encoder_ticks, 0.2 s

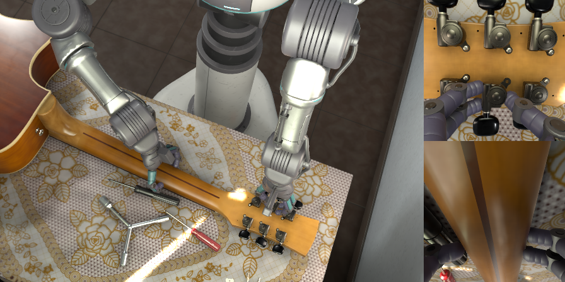R joints 66 21 87 82 77 52 65, 360 4 13, 8 41 -91, -100 8 -5, 40, tips 0 -26 84, 8 26 85, -8 24 85. L joints 120 -3 -5 105 -5 -7 89, 351 215 52, 15 12 -98, -10 -99 -13, 13, tips 0 12 95, 8 -13 96, -8 -12 96. Torso joints 145. Camera 668 161 929, -41 -10 -91, -37 93 6
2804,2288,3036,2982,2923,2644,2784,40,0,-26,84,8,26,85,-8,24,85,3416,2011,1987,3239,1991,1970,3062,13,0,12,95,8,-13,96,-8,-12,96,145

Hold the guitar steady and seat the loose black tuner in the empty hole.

2804,2287,3036,2981,2923,2644,2784,26,0,-16,80,8,17,83,-8,15,82,3412,2019,1991,3226,1991,1951,3060,0,0,-5,87,8,2,90,-8,1,90,145
